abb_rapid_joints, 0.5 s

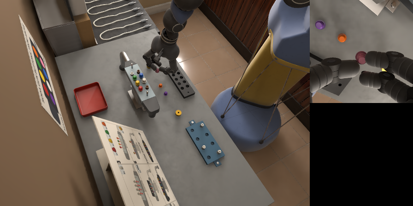R joints 2 125 -24 128 -59 10 -135, 435 -667 82, -2 -14 -99, -20 -97 14, 2, tips 0 -14 159, 15 14 161, -15 8 159. Torso joints 579. Base. Camera 992 -527 769, -49 -12 -86, -33 94 6
MoveAbsJ [2.4,124.5,-23.6,127.5,-58.9,9.5,-134.9], vmax, fine, tool0;
g_MoveTo 2.4;
Set_thumb [0.0,-13.8,158.9];
Set_index [15.2,14.1,160.7];
Set_middle [-15.2,8.1,159.1];
Set_torso [579.0];
Set_base [0.0,0.0,0.0];

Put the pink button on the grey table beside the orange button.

MoveAbsJ [-0.6,119.6,-26.0,128.4,-57.6,2.5,-131.6], vmax, fine, tool0;
g_MoveTo 0.0;
Set_thumb [0.0,-8.8,155.9];
Set_index [15.2,7.1,157.7];
Set_middle [-15.2,7.1,158.1];
Set_base [-0.1,0.1,0.0];
